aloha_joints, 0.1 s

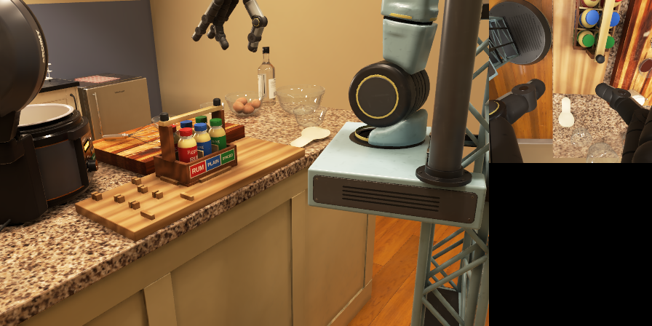R joints 15 -11 2 122 1 67 2, 455 -91 372, 4 0 -100, 96 -26 4, 70, tips 0 -48 174, 30 123 158, 0 46 176, -30 125 157. Torso joints 550. Camera -44 982 470, 40 -85 -34, -91 -41 -5
[0.261, -0.189, 0.027, 2.126, 0.012, 1.164, 0.029, 0.46, 0.000, -0.048, 0.174, 0.030, 0.123, 0.158, 0.000, 0.046, 0.176, -0.030, 0.125, 0.157, 0.550]

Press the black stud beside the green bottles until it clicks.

done
